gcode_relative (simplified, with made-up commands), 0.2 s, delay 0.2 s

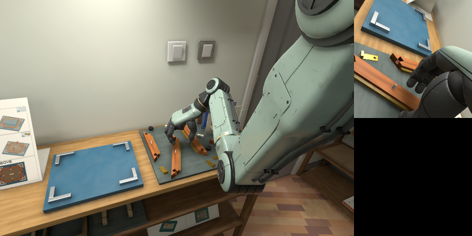R 541 -129 75, 0 -1 -100, 54 84 -1, 45, tips 20 24 149, 30 88 150, 8 89 150, -13 48 80. Base. Camera 6 258 588, 71 -48 -52, -53 -85 5

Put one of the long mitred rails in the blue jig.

G91 G1 X-4.2 Y6.0 Z-16.0 A0.0 B0.0 C0.0 S45.1
